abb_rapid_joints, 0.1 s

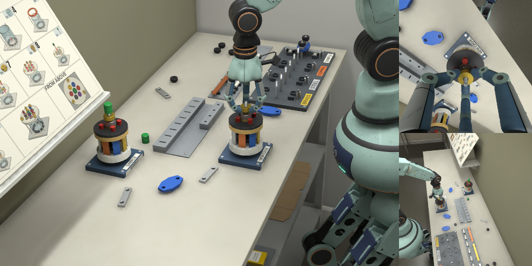R joints 1 2 128 0 42 -76, 336 -6 157, 0 0 -100, 26 97 0, 23, tips 0 -19 146, 18 10 146, -17 10 146. Torso joints 279. Base. Camera 636 1422 977, -10 -84 -52, -99 14 -4
MoveAbsJ [1.0,2.1,128.0,0.3,42.5,-76.4], vmax, fine, tool0;
g_MoveTo 23.1;
Set_thumb [0.0,-19.1,146.0];
Set_index [17.9,9.5,145.6];
Set_middle [-16.7,9.8,145.9];
Set_torso [279.5];
Set_base [0.0,0.0,0.0];

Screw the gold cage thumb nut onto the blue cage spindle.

MoveAbsJ [1.1,2.1,128.0,0.4,42.4,-50.3], vmax, fine, tool0;
g_MoveTo 7.9;
Set_thumb [0.0,-5.2,139.5];
Set_index [5.0,0.2,138.5];
Set_middle [-3.7,-1.7,138.0];
Set_base [0.0,-0.2,0.0];
